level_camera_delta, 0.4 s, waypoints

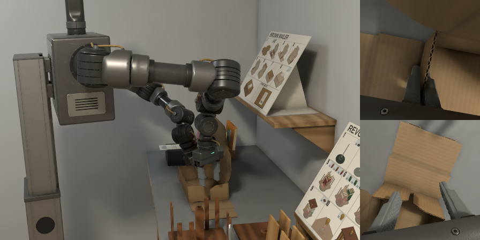R 91 600 1555, 5 100 0, -76 4 -65, 61. L 81 694 1845, 40 92 4, 11 0 -99, 3. Base. Camera 711, -1 23 97, 100 3 0

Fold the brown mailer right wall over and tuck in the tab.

R517507465499464499470 L501511502500500501501
